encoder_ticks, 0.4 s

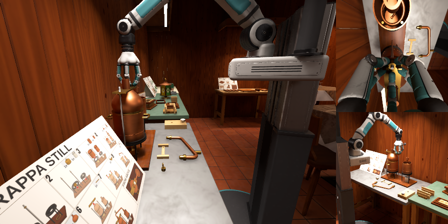R joints -16 38 89 0 53 -130, 635 167 363, 0 0 -100, -83 56 0, 29, tips 0 -23 147, 21 -7 146, 14 18 146, -13 18 147, -22 -7 147. Torso joints 842. Base. Camera 189 844 425, 33 -91 -26, -94 -34 -2
1865,2478,3056,2049,2656,566,29,0,-23,147,21,-7,146,14,18,146,-13,18,147,-22,-7,147,842,0,0,2048

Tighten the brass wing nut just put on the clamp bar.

1865,2478,3056,2049,2657,566,17,0,-16,147,13,-4,147,8,11,146,-9,13,147,-13,-4,147,842,0,0,2048
